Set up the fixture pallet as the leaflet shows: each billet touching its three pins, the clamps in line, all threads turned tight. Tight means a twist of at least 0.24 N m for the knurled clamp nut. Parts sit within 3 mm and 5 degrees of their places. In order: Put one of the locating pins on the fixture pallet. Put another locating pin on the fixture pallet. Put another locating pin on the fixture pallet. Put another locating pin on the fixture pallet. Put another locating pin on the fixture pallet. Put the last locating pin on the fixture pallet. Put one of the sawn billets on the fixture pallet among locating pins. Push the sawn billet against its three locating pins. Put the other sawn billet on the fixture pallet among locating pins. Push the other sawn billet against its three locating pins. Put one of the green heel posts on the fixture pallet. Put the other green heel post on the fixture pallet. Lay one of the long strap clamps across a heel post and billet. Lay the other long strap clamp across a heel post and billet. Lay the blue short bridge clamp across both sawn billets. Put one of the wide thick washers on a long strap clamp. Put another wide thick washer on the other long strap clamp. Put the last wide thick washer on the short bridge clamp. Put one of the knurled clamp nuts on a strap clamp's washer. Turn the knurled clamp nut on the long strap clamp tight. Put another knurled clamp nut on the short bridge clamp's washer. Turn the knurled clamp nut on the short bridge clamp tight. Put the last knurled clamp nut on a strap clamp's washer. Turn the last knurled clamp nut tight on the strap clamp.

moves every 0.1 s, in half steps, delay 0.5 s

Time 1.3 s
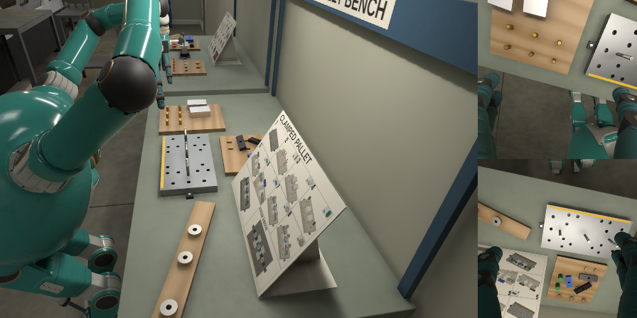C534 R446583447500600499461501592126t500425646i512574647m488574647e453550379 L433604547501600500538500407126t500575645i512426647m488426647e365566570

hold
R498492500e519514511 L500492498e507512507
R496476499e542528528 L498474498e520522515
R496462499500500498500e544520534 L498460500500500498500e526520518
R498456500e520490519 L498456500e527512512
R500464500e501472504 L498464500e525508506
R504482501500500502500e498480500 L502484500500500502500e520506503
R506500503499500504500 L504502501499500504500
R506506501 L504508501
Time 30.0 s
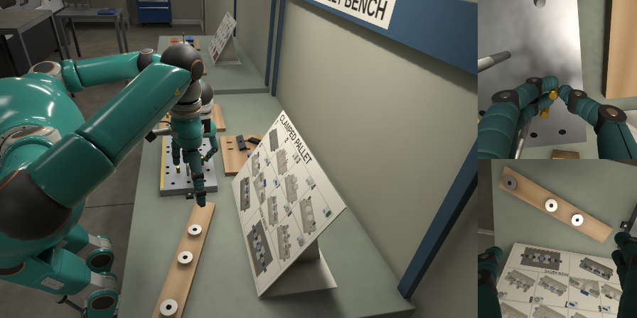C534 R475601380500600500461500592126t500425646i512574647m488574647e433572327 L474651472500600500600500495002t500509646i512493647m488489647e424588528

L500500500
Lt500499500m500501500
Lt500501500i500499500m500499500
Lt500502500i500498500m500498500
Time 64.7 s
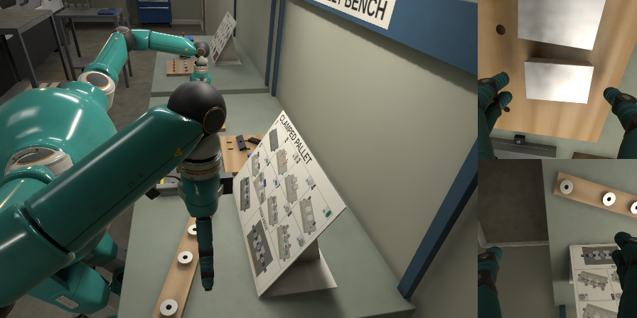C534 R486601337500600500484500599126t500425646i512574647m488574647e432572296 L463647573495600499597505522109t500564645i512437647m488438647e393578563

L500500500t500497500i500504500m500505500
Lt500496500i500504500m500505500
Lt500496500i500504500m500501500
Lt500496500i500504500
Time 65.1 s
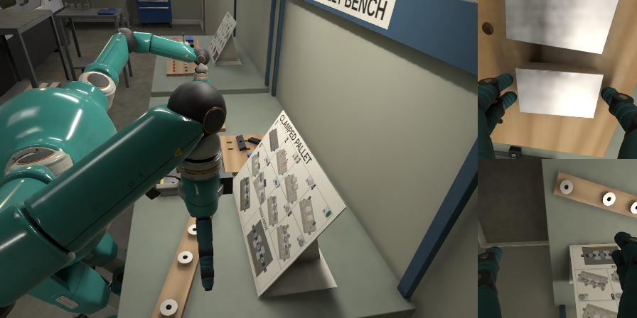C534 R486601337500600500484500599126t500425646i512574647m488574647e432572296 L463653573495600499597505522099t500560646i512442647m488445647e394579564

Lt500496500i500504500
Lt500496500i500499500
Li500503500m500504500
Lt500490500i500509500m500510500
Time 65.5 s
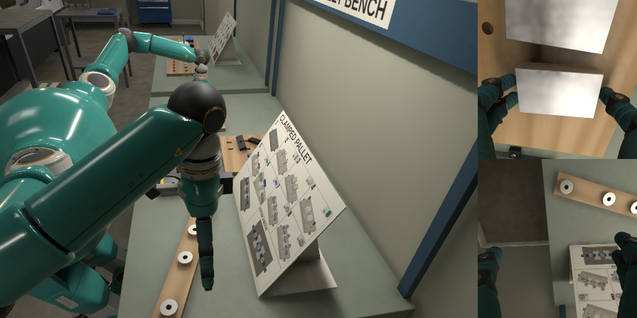C534 R486601337500600500484500599126t500425646i512574647m488574647e432572296 L463653573495600499597505522092t500557646i512446647m488449646e394579564

Lt500483500i500515500m500515500
Lt500482500i500515500m500516500
Lt500480499i500516499m500517499
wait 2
L500486500m500516500
L502470498500504500500
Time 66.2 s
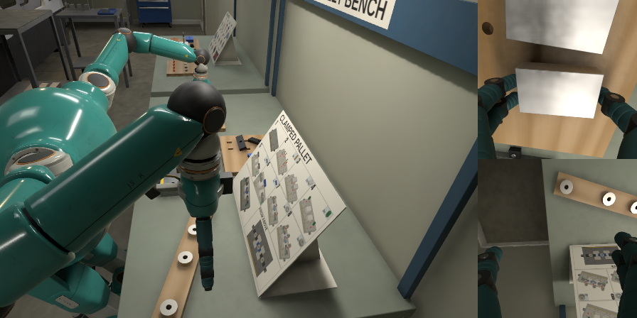C534 R486601337500600500484500599126t500425646i512574647m488574647e432572296 L463653573495600499597505522085t500552646i512450647m488450646e394579564

L501442494500524500500
L500418484500550500500
L498410460500570500500
L498418434500582502500
L498442412500586502500
L498466398498588500500
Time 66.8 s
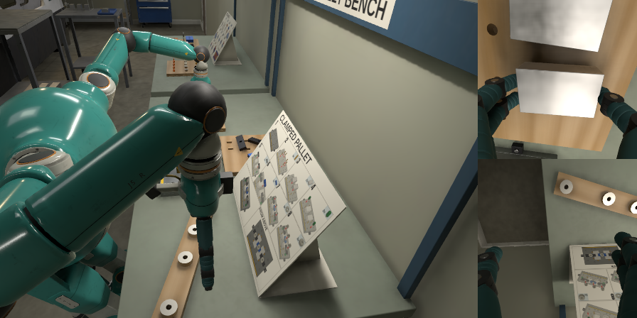C534 R486601337500600499484500599126t500425646i512574647m488574647e432572296 L463649573495600499598505519085t500552646i512451647m488451647e393578563

L495486390498588500500
L495494388498586500500
L495498388498586502500
L495498388498586502500
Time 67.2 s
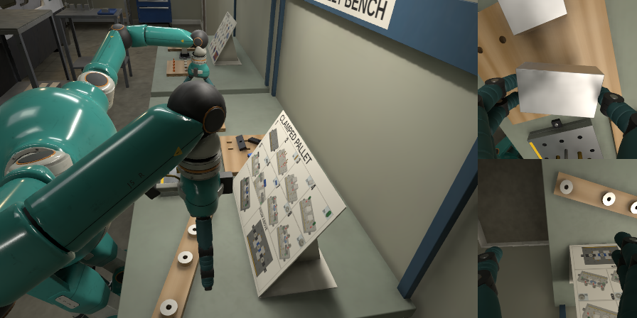C534 R486601337500600500484500599126t500425646i512574647m488574647e432572296 L462631560495600503591505458085t500552646i512451647m488451647e391575563

L497498386498588500500
L497496388498588500500e556502495
L495496388498586500500
L495498388498586500500
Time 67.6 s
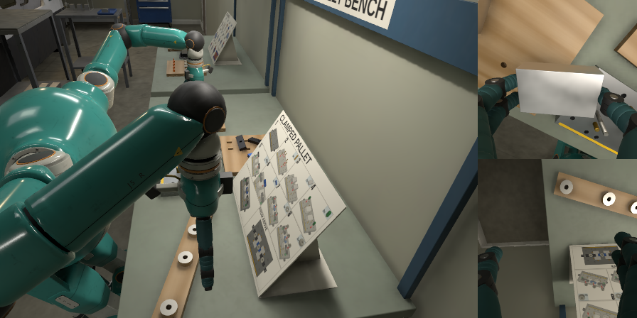C534 R486601337500600499484501599126t500425646i512574647m488574647e432572296 L461630537498600506547506412085t500552646i512451647m488451647e394575562

L495500388498588500500
L495498388498586500500
L493500388498586500500e598506456
L493504390500586500500e601506446
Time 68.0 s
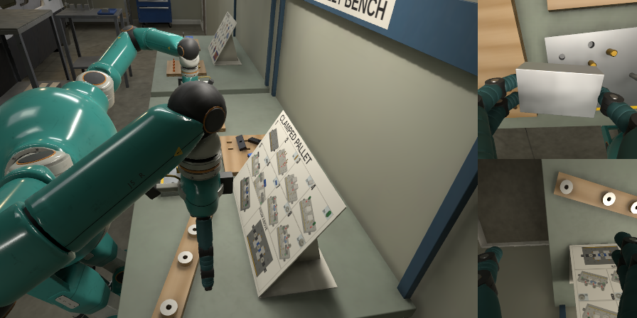C534 R486601337500600499484501599126t500425646i512574647m488574647e432572296 L460630516501600506491506401085t500552646i512451646m488451647e402576562

L494520396500586500500e599518440
L495536406498582500500e587530441
L496552442498556500500e553536465
L498558478498526500500e521534488
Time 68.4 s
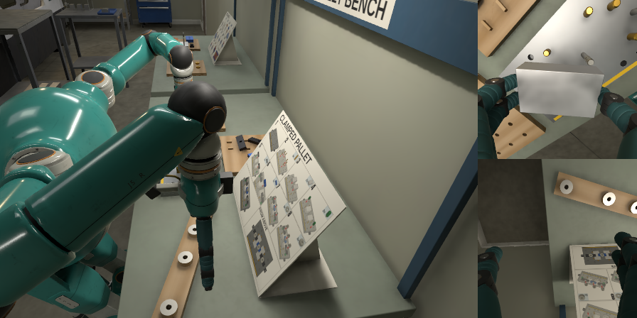C534 R486601337500600499484501599126t500425646i512574647m488574647e432572296 L459630492504600505433506426085t500552646i512451646m488451647e421579557

L500538498
hold
L500498502500500500500
hold
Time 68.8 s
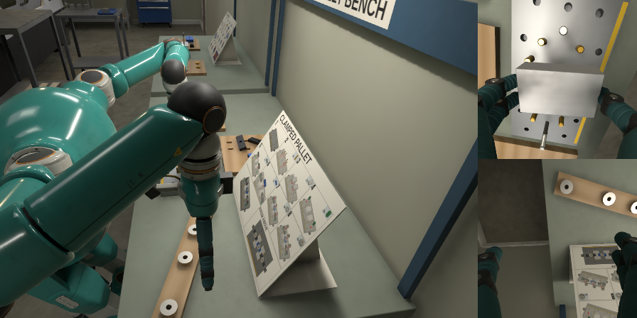C534 R486601337500600500484500599126t500425646i512574647m488574647e431571296 L458636471506600502403507479085t500552646i512451646m488451647e442582545

hold
hold
L500500502502500500500
L500502504
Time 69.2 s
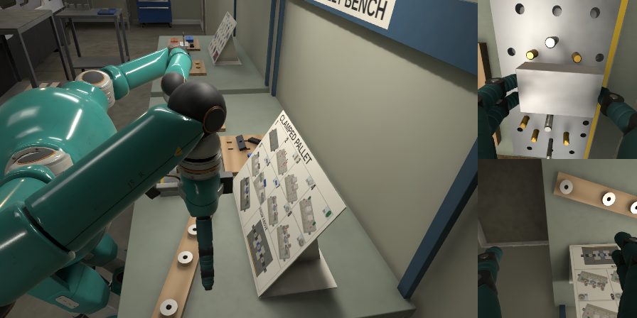C534 R486601337500600500484500599126t500425646i512574647m488574647e432571296 L458643470506600501401506485085t500552646i512451646m488451647e445587543

L500506504502502502500
L500508502
L500508500
L500508500
L500510500
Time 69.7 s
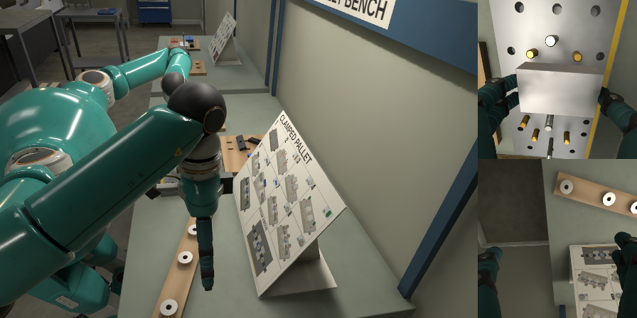C534 R486601337500600500484500599126t500425646i512574647m488574647e432571296 L458643471506600502401506485085t500552646i512451646m488451647e445587543

L500510500
L500510500
L500508500
L500508500
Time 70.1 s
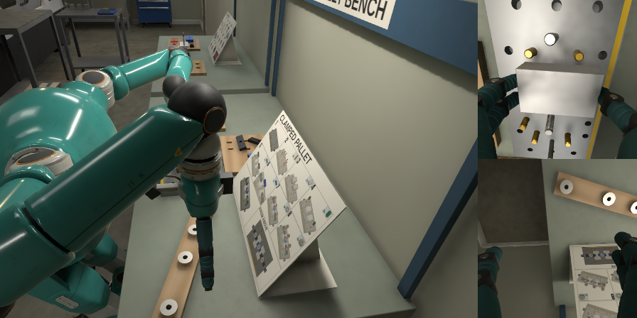C534 R486601337500600500484500599126t500425646i512574647m488574647e432571296 L458645471505600502401506486085t500552646i512451646m488451647e446588543

L500508500
L500510500
L500508500
L502506498
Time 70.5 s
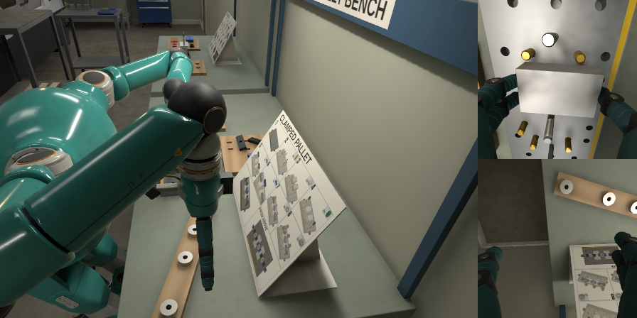C534 R486601337500600500484500599126t500425646i512574647m488574647e432571296 L458648471505600502401506486085t500552646i512451646m488451647e446590543

L504504496
L506502495
L506500495
L506500497
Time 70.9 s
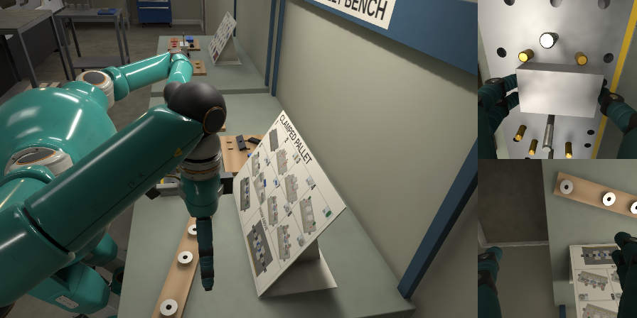C534 R486601337500600500484500599126t500425646i512574647m488574647e432571296 L458650471505600502401506486085t500552646i512451646m488451647e446592544

hold
L502500498
hold
hold
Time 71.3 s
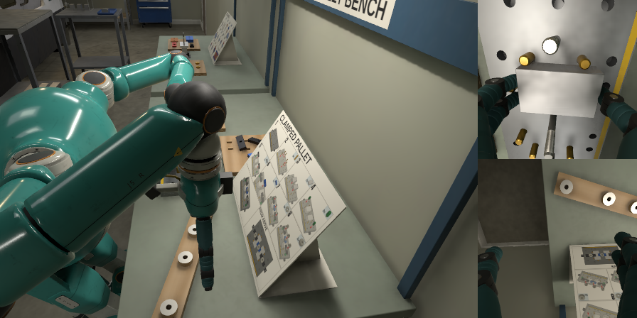C534 R486601337500600500484500599126t500425646i512574647m488574647e432571296 L459651470505600502401506486085t500552646i512451646m488451647e446593543

L500498500
hold
hold
hold
L500498500
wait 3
L500500500t500482499i500513500m500513499
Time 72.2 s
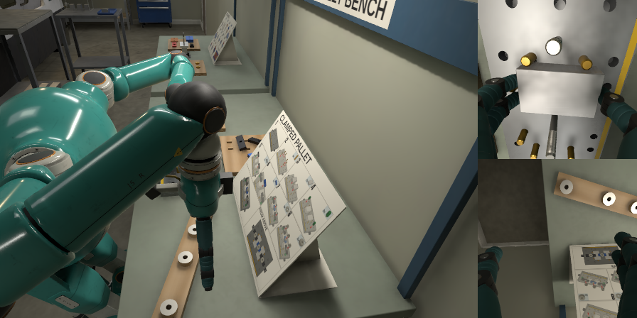C534 R486601337500600500484500599126t500425646i512574647m488574647e432571296 L459651470505600502401506486085t500553646i512451646m488451647e447593543

Lt500492500i500506500m500506500
Lt500501500i500499500m500499500
Lt500502500i500498500m500498500
Lt500502500i500497500m500497500
Lt500503500i500496500m500496500
Lt500506500i500491500m500491500
Lt500504500i500490500m500490500
Li500490500m500490500
Li500491499m500490499
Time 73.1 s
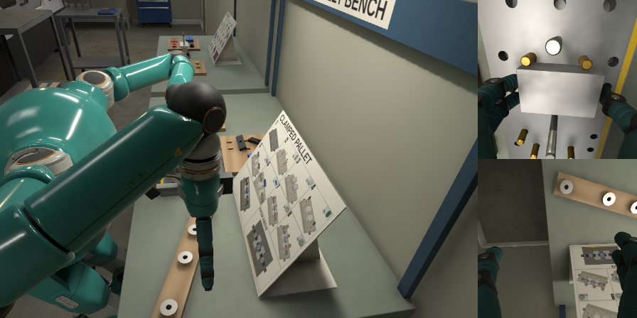C534 R486601337500600500484500599126t500425646i512574647m488574647e432571296 L459651470505600502401506486089t500555645i512450646m488450647e447593543

Lt500499500i500492499
Lm500492498
Li500501500m500501500
L502498500i500504500m500504500
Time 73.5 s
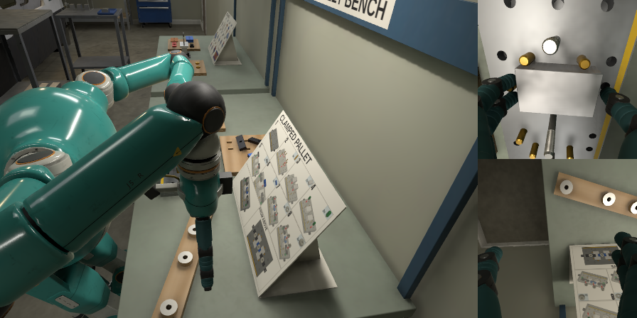C534 R485601337500600500484500599126t500425646i512574647m488574647e432571296 L459651470506600502401506486098t500560645i512445647m488445647e447593543

L506496501
L510496503i500503500m500503500
L512498503
L514500503
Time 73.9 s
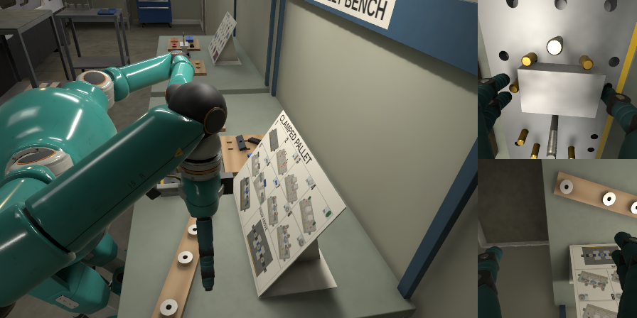C534 R486601337500600500484500599126t500425646i512574647m488574647e432571296 L460651470506600502401506486105t500559645i512437646m488437646e447593543

L512500501
L508500501
hold
Lt500496500
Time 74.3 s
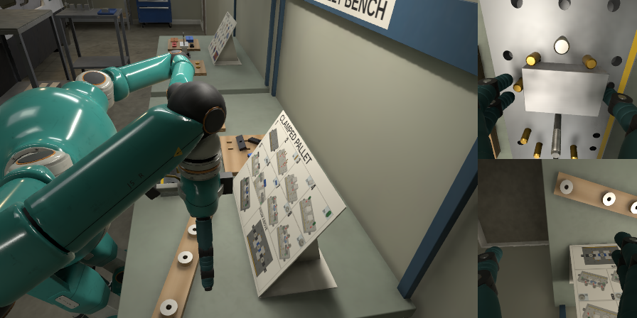C534 R486601337500600500484500599126t500425646i512574647m488574647e432571296 L461650471505600502401506486102t500560645i512441646m488441646e446593543

Lt500495501
Lt500494501
hold
L504500498t500493501
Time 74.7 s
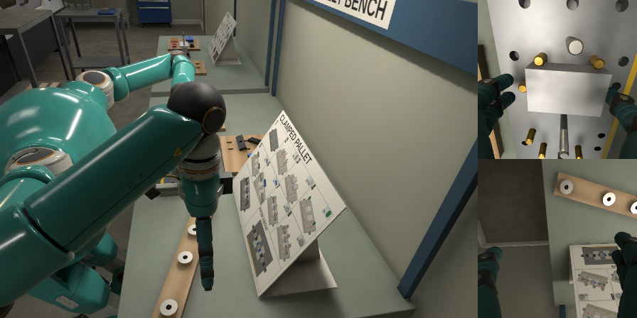C534 R485601337500600500484500599126t500425646i512574647m488574647e432571296 L463650471505600502401505486104t500562645i512442646m488442646e447593543

hold
L504500496t500492501
hold
Lt500492501
L504498500500498498500t500491501
Lt500491502
L500500500500500500500t500491502
Lt500491502
